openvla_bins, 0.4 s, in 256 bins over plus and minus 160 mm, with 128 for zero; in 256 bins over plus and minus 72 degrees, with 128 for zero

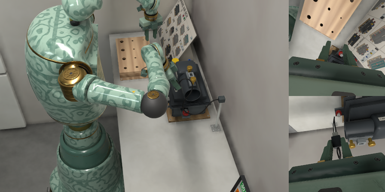R 138 -48 1588, 52 56 64, -19 -66 73, 22. L 34 -308 1938, 1 69 72, 89 -33 31, 34. Base. Camera 1397, -1 -70 -72

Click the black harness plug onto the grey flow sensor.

168 72 158 136 149 115 0 128 128 128 128 128 128 78 128 128 128
